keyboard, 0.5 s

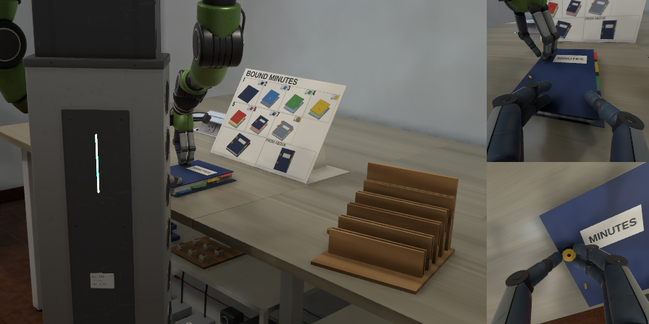R -164 520 1818, 1 100 -2, 44 -3 -90, 14, tips 0 -16 145, 12 16 147, -12 14 146. L -189 523 1658, 50 40 77, 79 15 -59, 50, tips 0 34 145, 12 -33 147, -12 -33 147. Base. Camera 565, 1 28 96, 100 -2 0

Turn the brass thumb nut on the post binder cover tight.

R> q47 z12 thumb 0 -5 1 index 0 5 0 middle 0 7 1 L> z6
